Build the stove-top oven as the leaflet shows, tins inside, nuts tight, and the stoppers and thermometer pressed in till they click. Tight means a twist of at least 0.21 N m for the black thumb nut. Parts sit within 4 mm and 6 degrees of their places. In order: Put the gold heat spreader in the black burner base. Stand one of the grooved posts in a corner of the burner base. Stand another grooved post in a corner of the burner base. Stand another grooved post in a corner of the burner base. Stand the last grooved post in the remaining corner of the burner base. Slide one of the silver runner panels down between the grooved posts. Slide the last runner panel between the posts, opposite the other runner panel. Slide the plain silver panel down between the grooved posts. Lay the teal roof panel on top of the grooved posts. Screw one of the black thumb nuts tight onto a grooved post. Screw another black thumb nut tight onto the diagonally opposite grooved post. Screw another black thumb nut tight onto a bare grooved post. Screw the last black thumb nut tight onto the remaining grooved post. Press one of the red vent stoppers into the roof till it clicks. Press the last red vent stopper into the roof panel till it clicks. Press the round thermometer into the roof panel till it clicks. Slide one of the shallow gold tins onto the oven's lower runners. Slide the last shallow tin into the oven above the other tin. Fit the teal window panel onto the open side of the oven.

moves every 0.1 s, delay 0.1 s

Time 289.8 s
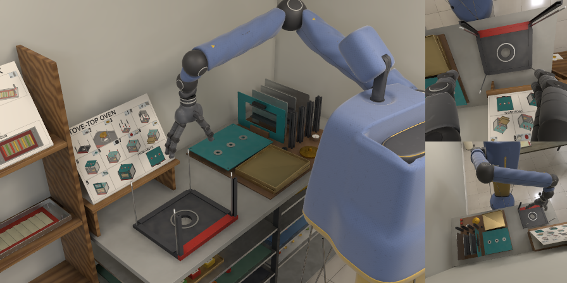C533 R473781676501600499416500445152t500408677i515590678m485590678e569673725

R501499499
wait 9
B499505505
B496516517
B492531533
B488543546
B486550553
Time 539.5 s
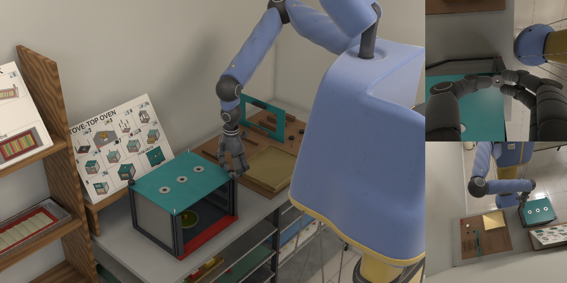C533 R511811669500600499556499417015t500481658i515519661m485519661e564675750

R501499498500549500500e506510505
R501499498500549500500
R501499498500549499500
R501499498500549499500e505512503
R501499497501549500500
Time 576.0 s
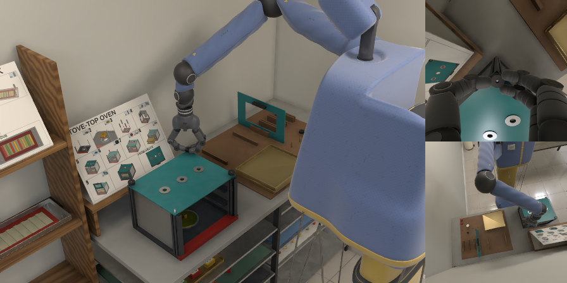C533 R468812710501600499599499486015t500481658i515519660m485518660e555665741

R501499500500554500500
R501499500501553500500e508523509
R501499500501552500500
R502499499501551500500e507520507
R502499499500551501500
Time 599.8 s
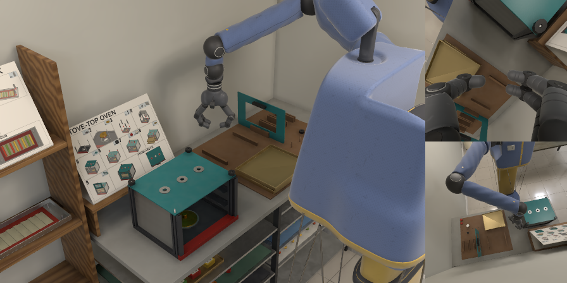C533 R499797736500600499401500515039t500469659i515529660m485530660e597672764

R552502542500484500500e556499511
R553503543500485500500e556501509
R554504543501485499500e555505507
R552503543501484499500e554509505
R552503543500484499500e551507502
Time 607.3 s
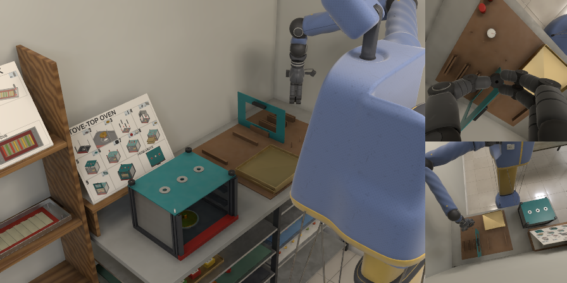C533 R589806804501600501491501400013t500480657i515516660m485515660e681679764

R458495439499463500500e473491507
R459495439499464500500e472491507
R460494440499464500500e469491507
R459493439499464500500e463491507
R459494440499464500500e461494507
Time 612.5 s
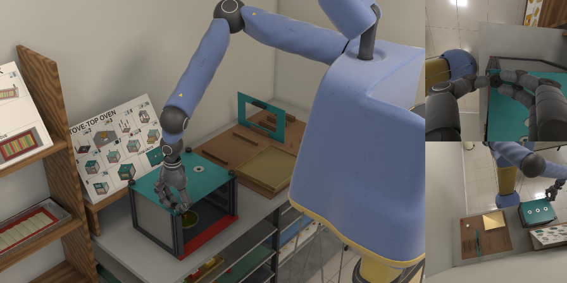C533 R460808615498600501427498569015t500478659i515516660m485514660e513661689

R501507500
R501504500
hold
hold
R502500499500515500500t500514494i500483488m500488493
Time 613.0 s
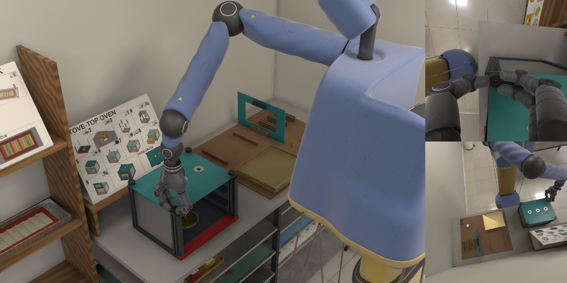C533 R460811615498600501427498569015t500477660i515516660m485514660e513663689

R502500499500531499500t500515493i500482487m500487492
R502500498499544499500
R502499498499550499500
R501499497498553500500
R501500497498554500500
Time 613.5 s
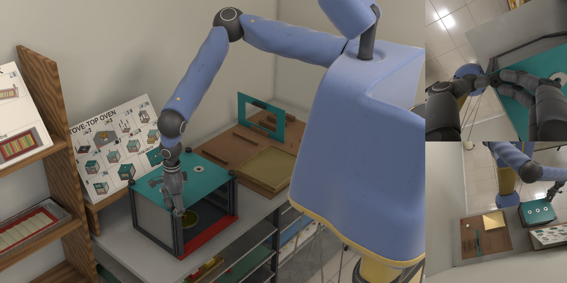C533 R460811615500600501475499597015t500478659i515516659m485514660e513671692

R500499497499554500500
R499499497499554500500
R499499498499554500500e504522509
R498499499500554500500
R498499499500553500500
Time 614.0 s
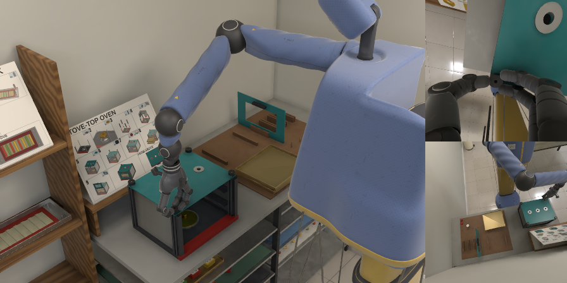C533 R460811615501600499565500576015t500477660i515516659m485515660e515683699

R498499500500553500500
R498499500500552500500
R499499501500552501500
R499499502500552501500
R500499502500552500500
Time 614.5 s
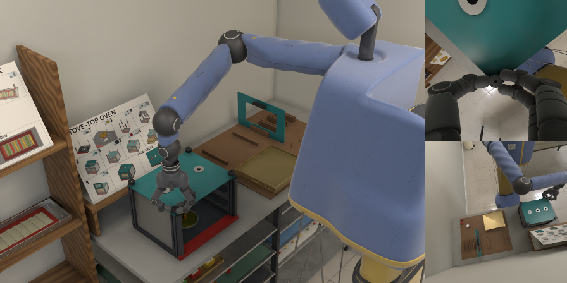C533 R460811614501600499600499493015t500478660i515516659m485515660e516695701

R500499503501551500500
R500499503501550500500
R501499503501549500500
R502499504500547501500e503499505
R502499504500548501500e500491502
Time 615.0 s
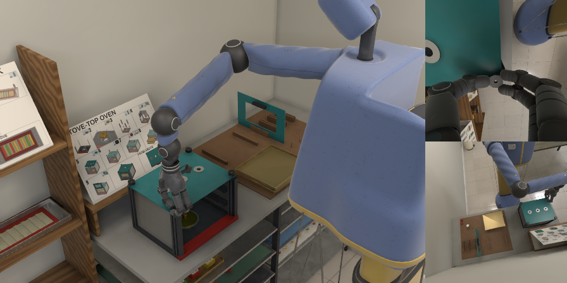C533 R460811614501600499556498417015t500478659i515516659m485515660e518704703

R503499504501550500500t500516492e502500503
R503499503501550500500e502507502
R503499502500548500500e500496501
R503499502500546500500
R504499502501546499500e502505502
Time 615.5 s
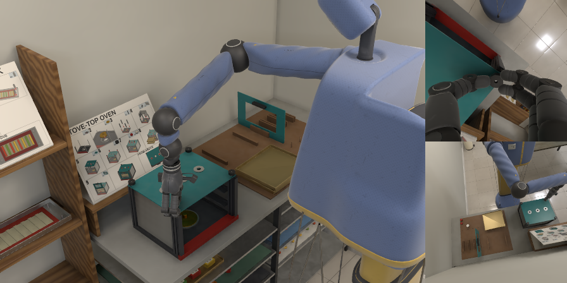C533 R460811615500600498474499404015t500478659i515517659m485515660e518703704

R504499501501546499500e500500500
R503499500501546500500e499491500
R503499500500548500500
R503499499500550499500e501508500
R503499499500547499500e499493499
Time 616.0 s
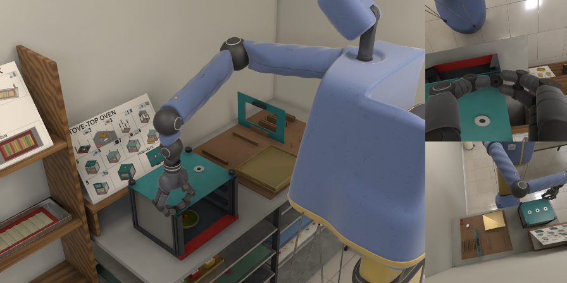C533 R461811615500600499411499454015t500478659i515517659m485515660e518702704

R503499498500540499500e495473496
R503499498500525499500e495476495
hold
R502499498500502500500
hold
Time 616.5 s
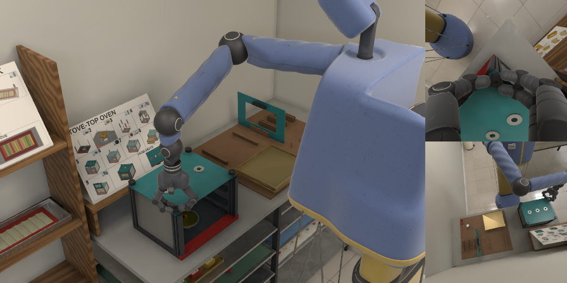C533 R461811615500600499400500509015t500478659i515517659m485515660e517695702

hold
R502499498500500499500t500513493i500484490m500489494
R502498498t500505498i500494497m500495498e499497499
Rt500499500i500501500m500501500e498492498
Rt500498500i500502500m500502500
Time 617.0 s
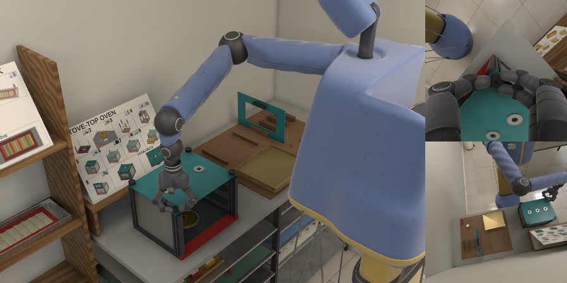C533 R461811615500600499400500510016t500478659i515517659m485515660e517695702

Rt500496500i500503500m500503500
Rt500496500i500504500m500504500
Ri500505500m500507500
Rt500500499m500507499
Rm500504500
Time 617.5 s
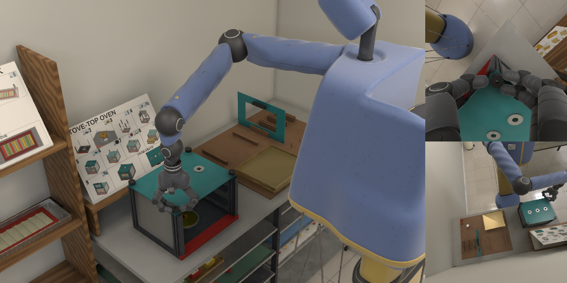C533 R461811615501600499400501509025t500474660i515522660m485521660e517693702

Rm500501500
hold
Re498493498
R501498499500499500500e498488498
R500497499500486500500e498484497
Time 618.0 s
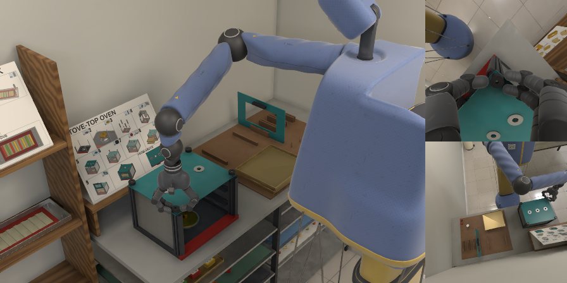C533 R461811615501600499400501509027t500474659i515524660m485524660e516692701

R501498500500471500500
R500497501500458501500
R500499500500451500500e499481498
R500499501500451500500
R500498500500454500500
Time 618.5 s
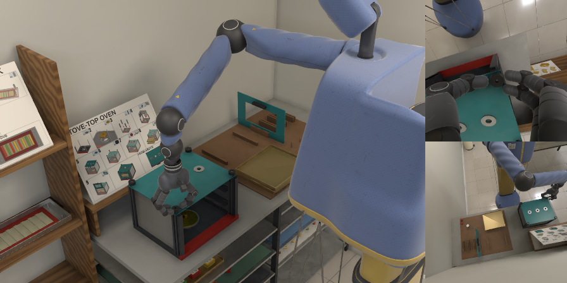C533 R461811615500600499415500448027t500474659i515524660m485524660e515683699

R500498500500456500500e499490497
R500499499500454500500
R500499500500451500500
R500499500500449500500e498479492
R499498499499448500500
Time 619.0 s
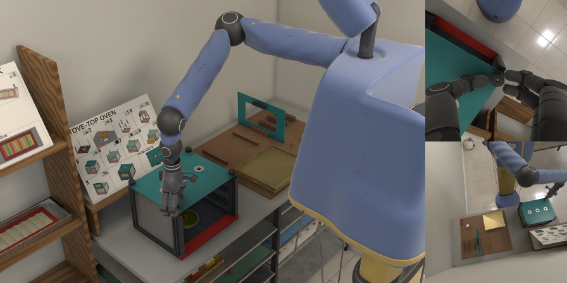C533 R461810616500600499483499401027t500474659i515524660m485524660e514675696

R499499499500448500500e497476487
R500499499500448500500
R499498498500448500500e497476485
R499498498499447500500
R500499498499447500500e497476481
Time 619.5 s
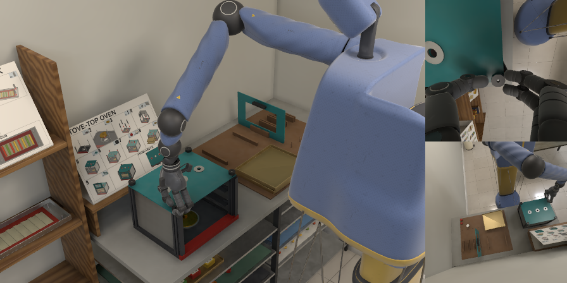C533 R460810615501600499570499428027t500474659i515524660m485524660e513662689

R500499499500446501500
R500498498500446501500
R500498498500448500500e498479480
R501499498500453500500
R501499499499456500500
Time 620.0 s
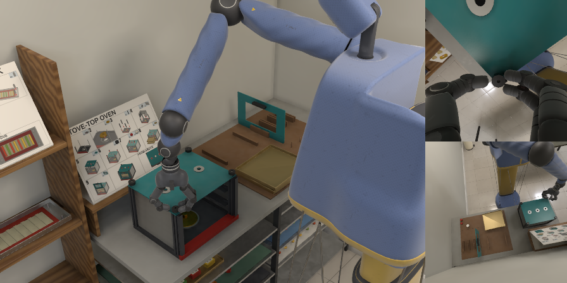C533 R460810615501600499599499516027t500474659i515524660m485524660e511649678

R502499499499457500500e500496496
R502499499500458500500e500503503
R502499499500458500500e500505505
R502499499500458500500e500502502
R502499499500457500500e500502502
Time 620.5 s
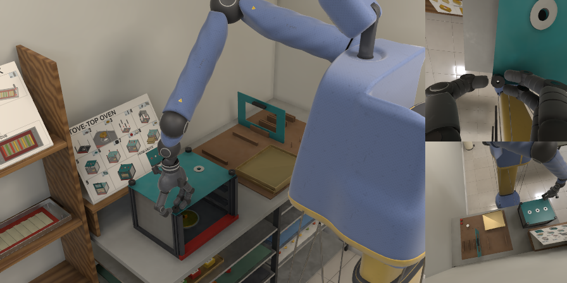C533 R460811614501600499560500580027t500474659i515524660m485524660e511646674

R502499498500457500500e500502502
R502499499500457500500e500503503
R502500499500458500500e500502502
R502500500500458500500e500503503
R502501499500459501500e500515513
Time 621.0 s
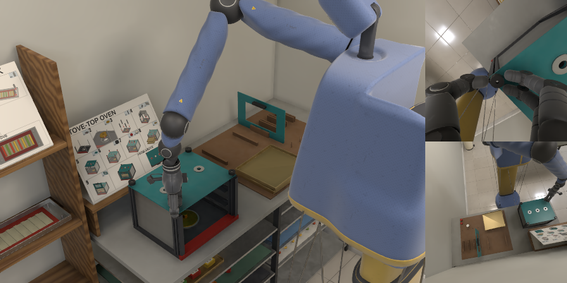C533 R461811614501600500486501599027t500474659i515524660m485524660e511646674

R501501499499467501500e501524522
R501500500500482500500e501518517
R501499501500494500500
hold
hold
